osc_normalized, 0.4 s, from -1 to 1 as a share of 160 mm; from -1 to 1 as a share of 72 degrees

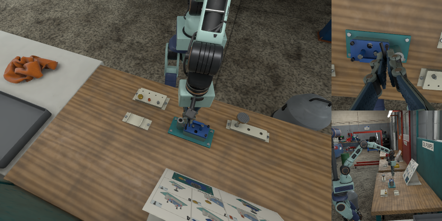R 596 -63 149, 1 -1 -100, 2 -100 1, 4. Base. Camera 888 -139 681, -52 -1 -85, -4 100 1

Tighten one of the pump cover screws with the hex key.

[0.004, 0.000, 0.031, 0.001, 0.006, 0.019, 1.00, 0.000, 0.000, 0.000]
